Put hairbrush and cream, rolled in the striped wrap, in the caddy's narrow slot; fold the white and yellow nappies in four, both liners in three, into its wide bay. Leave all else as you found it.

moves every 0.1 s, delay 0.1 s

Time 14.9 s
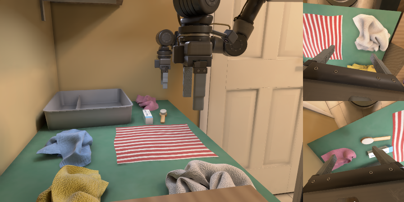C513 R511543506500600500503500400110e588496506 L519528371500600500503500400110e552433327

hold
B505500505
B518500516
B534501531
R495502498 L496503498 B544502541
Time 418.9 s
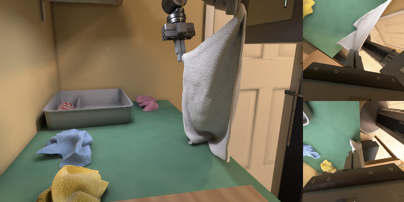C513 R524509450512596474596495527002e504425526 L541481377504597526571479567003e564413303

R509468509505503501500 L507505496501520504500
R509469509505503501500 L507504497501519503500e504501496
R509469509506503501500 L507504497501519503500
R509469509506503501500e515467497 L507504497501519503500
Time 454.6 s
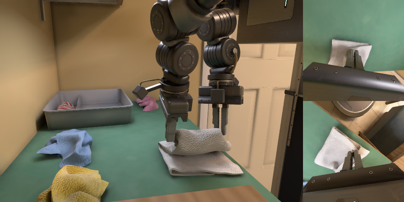C513 R544557391500598481587490452008e514469453 L508558384496598521486479597004e537464321

R502516492e506518500 L501515493503497500500
R501513495e505518502 L501512496
R501509497499500500500e504516503 L501508497502498500500
R500505498 L500504499
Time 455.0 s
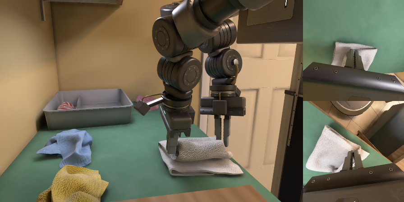C513 R544564387500598479587490452008e517477453 L509564380496597524483475595004e541469317

hold
L500500500500500500500
hold
hold
R500500501 L500499503
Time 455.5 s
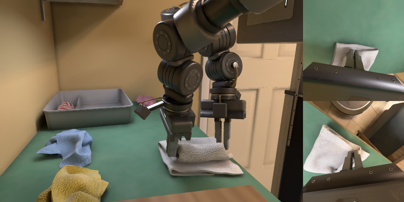C513 R544565387500598479587489452008e518478453 L509565380495597525482474595004e542469317

L499498505501500500500
R500499502 L498496508502500500500
R500498502 L498494509503500500500
R500498502 L498493511503500501500
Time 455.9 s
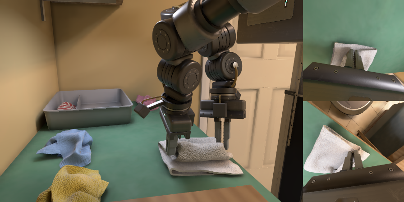C513 R544564387500598479587489452008e517478453 L508564382495596527482473595004e541469318

R500498502 L498494511503500501500
R500498502 L498495509
L498496507502500500500
hold
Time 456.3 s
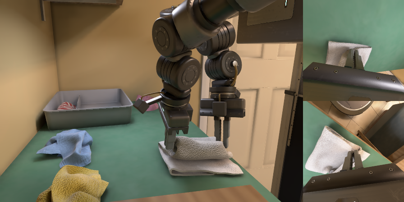C513 R544564388500598479587489452008e517477454 L508562386495595529482470594004e540469318

hold
hold
L500501497
L501501495
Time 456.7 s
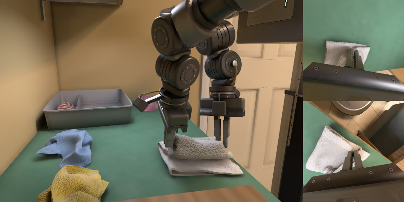C513 R544564388500598479587489452008e517477454 L507561386495595530483469594004e541469318

R500500499 L502503491
R501500497 L502503488500500500510
R501500497 L502503488500500500505
R501499497500500500507 L502502491500500500511
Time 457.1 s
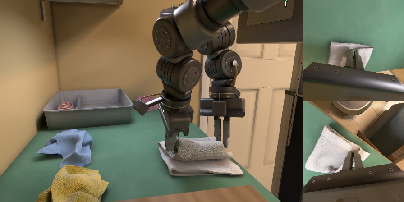C513 R544564387500598479587489452008e517477453 L508562382495595530483469594010e543469316

R501499497 L502501494
R501498497500500500512 L501500495500500500512
R501497496 L500498494
R502496496500500500504 L500497493500500500505
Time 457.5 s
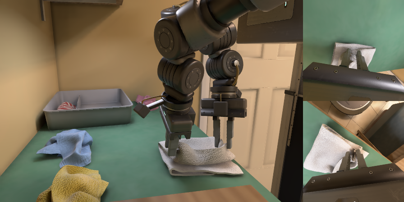C513 R545563386500598479587489452020e518477452 L508563380495595530483469594019e544469314

R502494496 L500496493
R502492497500499500505 L500494492499500500500
R500486499500495501500 L498486489496500500500
R499480501500490502504 L496478486492500499505
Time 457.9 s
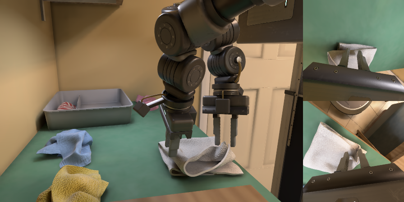C513 R545560385500598479588490454029e518475451 L508560376495596529483471594024e545466312

R499475503500487502500 L495473484489500498500
R498475504500486503503 L496473484489500498503e488472509
R496481506501485503500 L496478482490500499500e493476505
R493488508502483503503 L495484480492500501500e498481500
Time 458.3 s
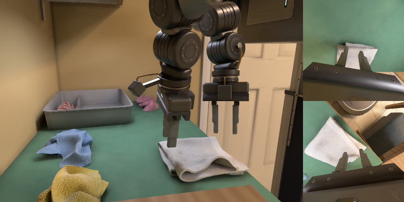C513 R544551386501598479596493471036e516467451 L506550370496599515482484597032e542456314

R491494510503482502500 L495490479494500502500
R490496510504481502500 L494492478496500502505
R489497511504480502500 L493492478496500502500
R490498512504480502505 L494493478496500502500
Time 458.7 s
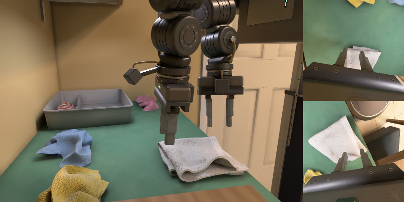C513 R541549389502599483600496493039e514464453 L504547362494599509482490598037e542453313

R490498512503480502500 L494493479496499503500
R489497512503481503500e497486501 L494493479496499503505
R489498512503481503500 L494493478496500503500
R489497511503481503505 L494493478496500503500
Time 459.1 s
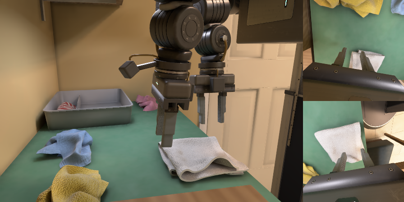C513 R537548394503599489597500522044e512458454 L502544353490599503482495598042e545450309

R490498512504480502500 L494493478496500503500
R490497512504481502500 L494493479496499502504
R491498510503484502500 L495494482497500502500
R493498507502488502500 L496495487498500502500
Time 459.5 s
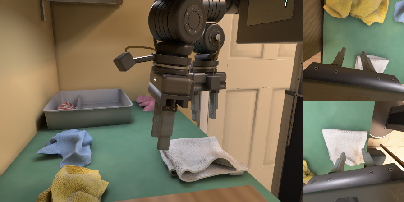C513 R533547399502600494589501546049e511454455 L500541345487599499482499598046e548448307

L498497493
hold
hold
R500500501500500500500
hold
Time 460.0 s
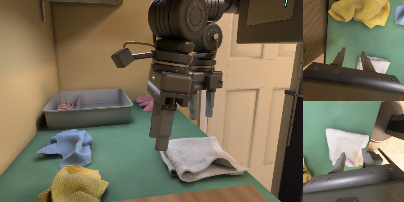C513 R532547399501600495586502551049e511453455 L499540343486599498482500598046e549447306

hold
R499501500500496500500
R498502501500491500503
R497504502501486500500
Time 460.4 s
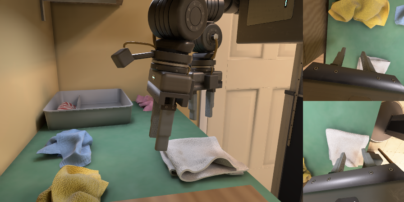C513 R531547400501600495585502553049e511453455 L499540343486599498482500598046e549447306

R496506503501483501500
R495506503500481501500
R495506503500480501500
R495506503501479501500e502494498
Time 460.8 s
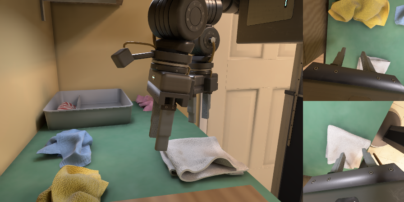C513 R530549400502600496572502569052e511453455 L499540343486599498482500598046e549447306

R495506503501479501500
R495506503501480501500
R495507503500480500500
R495506503500480500500
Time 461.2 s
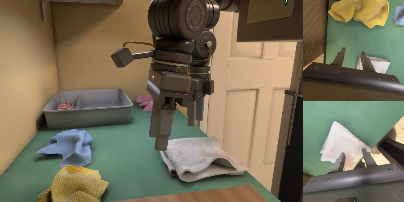C513 R528552402501600498551501586052e512452454 L499540343486599498482500598046e548447306

R494506504500480501500e499501500
R495506503501480501500e500506501
R496506503501480501500e500506501
R495505503501480501500e500504501
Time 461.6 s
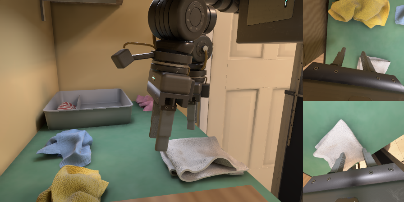C513 R526554403501600498525501597052e512452454 L499541343486599498482500598046e549448306

R495507503500480501500e499506501
R495507503500480501500e499509503 Le500498502
R496508503501481501503e500512502
R497510502501486500500e500515504
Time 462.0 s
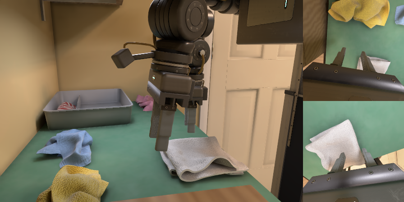C513 R524557404500600500495500600052e511456455 L499540343486599498482500598046e548447306

R499513502500492500500e500517503 L501501500
R499514501e500519504
R499515500
R500517501
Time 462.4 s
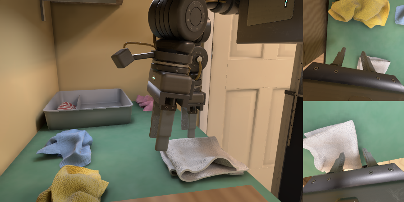C513 R523562404500600500485500599055e512463456 L499541343486599498482500598046e549447306

R500516501e503518500
R500513500e503519501
R500510500e502515502
R500506500e501508501
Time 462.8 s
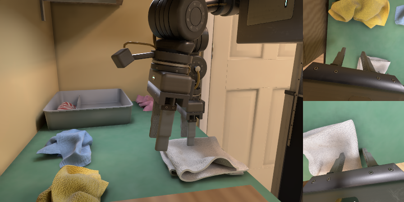C513 R523567405500600500485500599055e512468456 L499541343486599498482500598046e549447306

Re500503501
hold
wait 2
R500501500
R500502501
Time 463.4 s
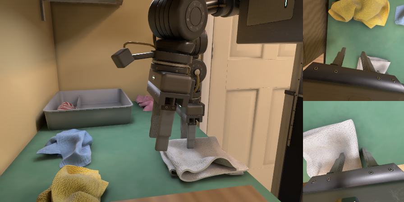C513 R523569404500600500485500599055e513470457 L499541343486599498482500598046e549447306

R500503500
R500503500
hold
R500501501500500500493
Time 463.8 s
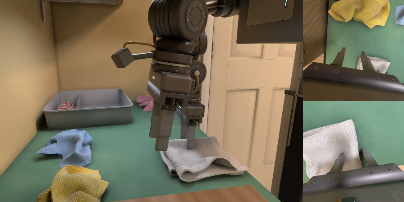C513 R523570404500600500485500599055e513470457 L499541343486599498482500598046e549447306

hold
hold
hold
hold
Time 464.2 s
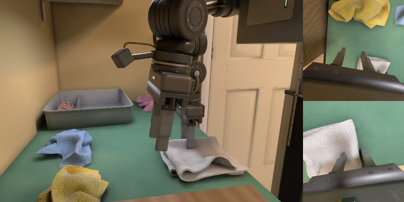C513 R523570404500600499485501599048e513470457 L499541343486599498482500598046e549447306

R500502501
R500502501501500500493
hold
R500501502
hold
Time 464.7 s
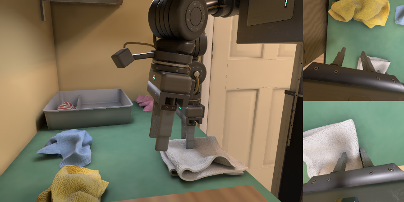C513 R523570404500600500485500599041e513471456 L499541343486599498482500598046e549447306

R500502502500500500492
hold
hold
hold
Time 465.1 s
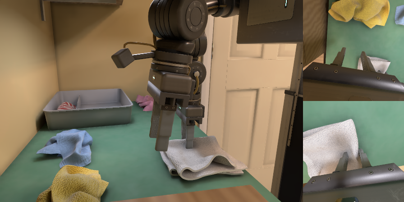C513 R523570405500600499485501599034e513471457 L499541343486599498482500598046e549447306

R499502503501500500493
hold
hold
R500503503
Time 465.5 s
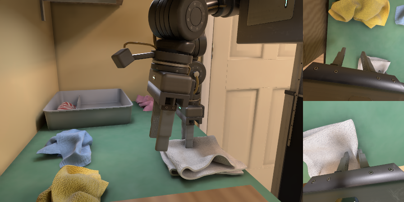C513 R523570405500600499485501599028e513471457 L499541343486599498482500598046e549447306

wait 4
R499502503501500500493
hold
R499503503
hold
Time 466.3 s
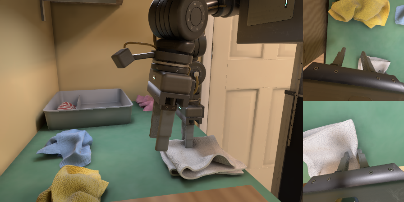C513 R523570405500600499485501599022e512471457 L499541343486599498482500598046e549447306

R500503503501500500492
hold
hold
hold
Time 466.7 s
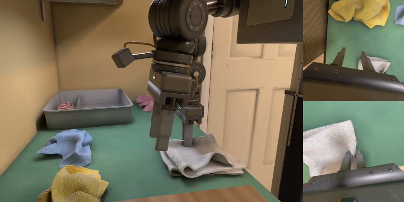C513 R523570405500600499485501599016e512471458 L499540343486599498482500598046e549447306

R500502502501500500492
hold
hold
hold
R500503501501499500494
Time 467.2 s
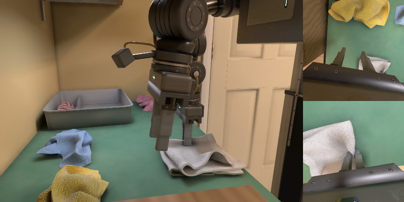C513 R523570406500600499485501599012e512471458 L499540343486599498482500598046e549447306

R500502502
R500503502500500500495
R500503502500500500495
R500503501500500500495
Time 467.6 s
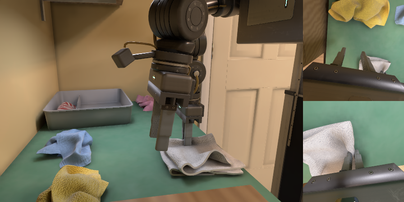C513 R523570406500600500485500599010e512470458 L499540343486599498482500598046e549447306

hold
R500503501501500500500
hold
hold
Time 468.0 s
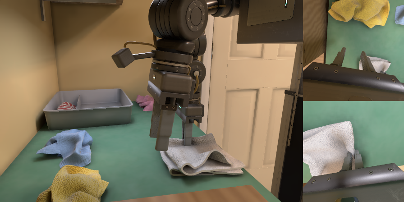C513 R523570406500600499485501599010e512471458 L499540343486599498482500598046e549447306

R500501501
hold
R499501502
hold
hold
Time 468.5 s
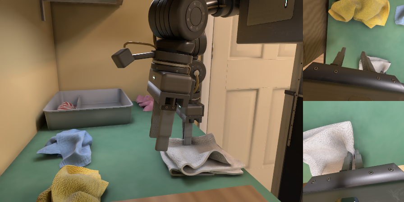C513 R523569406500600500485500599009e512470458 L499541343486599498482500598046e549447306

hold
R500497501 L498500501499499500500
R500491500 L496500501499498500500
R500483499 L493501501499496500500
R500477499 L492501502499495501500
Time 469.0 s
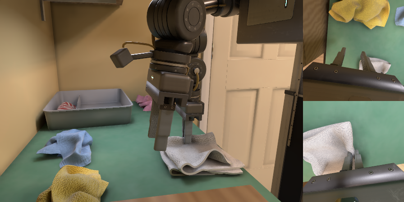C513 R523567406500600500485500599009e512469458 L498541343486599497480500598046e548447307

R501473497 L491501502499495501500
R501471497 L491500502498495501500
R500471498501500500500 L491500501498495501500
R498469499 L491501502498495501500
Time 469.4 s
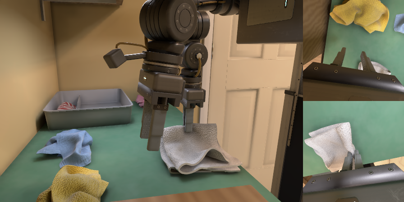C513 R523555405500600500485500599008e510461458 L494541344485599493473502596046e544447310

R497467500502499501500e499472496 L492501502499495501500
R496465501503498502500e502461493 L492501502499495501500
R496463501503498502500e504456492 L492500501499495501500
R495463502504498502500e506454492 L491501501498495501500
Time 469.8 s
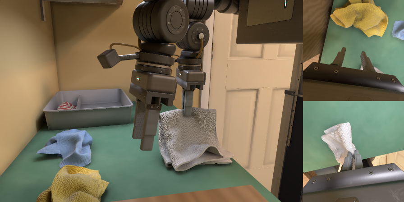C513 R522544405498600503483497599008e510452456 L491541344484598491467503594046e543448312

R491466507504498503500e505460497 L491501502498495500500
R486469512505497503500e504467500 L491502503498495500497
R480473519506497504500e504467503 L491502503499495501500
R474477523507496504500e505468503 L492502504499495501500
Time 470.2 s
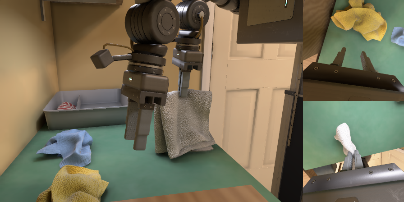C513 R518531408494599508481491598008e512436455 L488542345485598488460505592046e539448316

R470484526508497505500 L492502505499495501500
R467490527507497505500 L492503505499494501500
R464497528507498505500 L491504507499494501500
R460502528507498505500 L491505507499495502500
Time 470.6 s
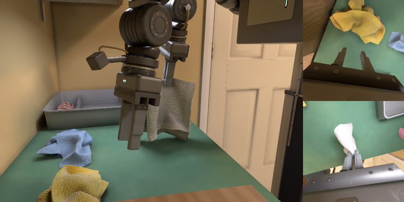C513 R504525419486597518478479595008e512426459 L484543347485598485453506588043e536450321

R459506527507499505500 L491505509500495502500
R459507526507499506500 L492505508500495502500
R460509524507499506500 L493505508500495501500
R459512522507499506500 L493505509499495501500
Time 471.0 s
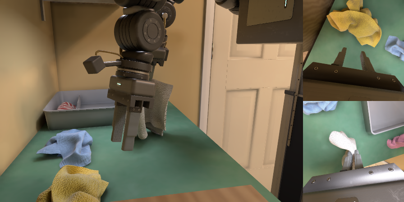C513 R488528429480594527478469593008e511428460 L481545350483597484447505585043e533452325

R458514520507500506500 L492505509499495501500
R458515519508500506500 L492505509500495501500
R458515518508500506500 L492505509500495502500
R459515517508500506500 L492505509500494502500
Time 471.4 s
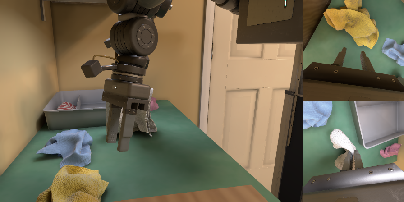C513 R474533436474590535480460590008e510434458 L478547353484597482442505581043e531453329

R459514518508500506500e502535490 L492505509500494502500
R461514521507500506500e499537495 L492505509499495501500
R466511528505500504500e495528507 L492506509499495501500
R473507534503500503500e489514518 L492506509499495501500
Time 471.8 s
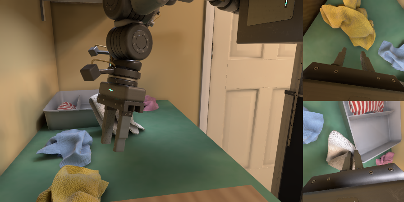C513 R458539443468585543483451585008e511446455 L475549356483597481436504577043e529456334

R478503540e483504529 L493505509500495501500
R483500542e482497536 L493504509500495502500
R484499545e484492538 L493505509500495502500
R484499545e486492537 L492505509499495502500
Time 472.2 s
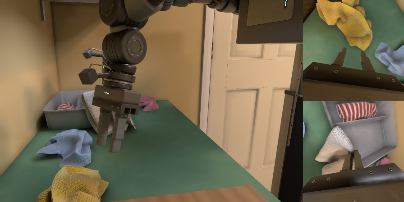C513 R450540458467583544484449585008e506449465 L472551360483596479431503572043e527458339

R484500545e488495536 L492505509499494501500
R485501543e489501538 L492505508500495501500
R487502543500500500500e490502541 L492505509500495501500
R489504542498499500500 L493506509500495502500
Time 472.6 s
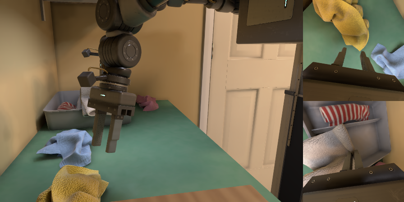C513 R444540475467584544484449585008e501447479 L469553363483596478426502567043e525460346

R490504541497499499500e493504545 L492505509499495502500
R490505540497500499500 L492505508499495501500
R491506540497500499500 L492505509500494501500
R491506539496499500500 L493505509500495501500
